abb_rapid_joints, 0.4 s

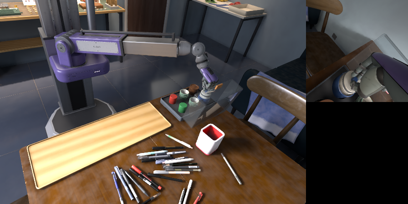R joints -42 99 276 -19 -66 26, 712 539 96, 2 -5 -100, 95 30 1, 7, tips 15 36 122, 24 57 121, 6 59 123, -8 29 64, -17 31 57. Torso joints 429. Base. Camera 1216 -217 682, -61 47 -64, 54 84 10
MoveAbsJ [-42.0,99.1,275.8,-18.5,-66.2,26.1], vmax, fine, tool0;
g_MoveTo 7.2;
Set_thumb [15.0,35.7,121.6];
Set_index [23.9,56.8,121.4];
Set_middle [6.4,59.1,122.9];
Set_ring [-7.9,29.0,64.3];
Set_little [-17.0,31.2,56.5];
Set_torso [428.5];
Set_base [0.0,0.0,0.0];

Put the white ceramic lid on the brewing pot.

g_MoveTo 10.8;
Set_thumb [15.1,33.3,121.9];
Set_index [23.9,57.9,121.7];
Set_middle [6.5,61.4,123.2];
Set_ring [-7.9,29.0,63.3];
Set_little [-16.9,31.2,57.1];
Set_base [-0.1,0.1,0.0];
